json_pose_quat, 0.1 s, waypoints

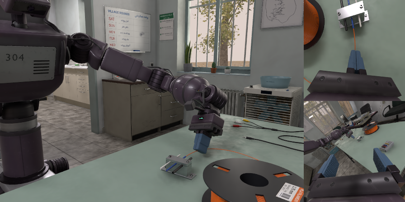R 482 -245 215, 58 81 -7, 76 -57 -33, 94. L 750 285 35, 12 -59 -80, -94 19 -28, 0. Camera 1100 -290 307, -68 71 -19, 72 69 0
{"right": {"position": [0.482, -0.245, 0.215], "rotation": [0.409, -0.696, -0.222, -0.547], "gripper": 0.094}, "left": {"position": [0.750, 0.285, 0.035], "rotation": [0.136, 0.569, -0.759, 0.285], "gripper": 0.000}}

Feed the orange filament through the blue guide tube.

{"left": {"position": [0.747, 0.254, 0.037], "rotation": [0.108, 0.621, -0.721, 0.287]}}
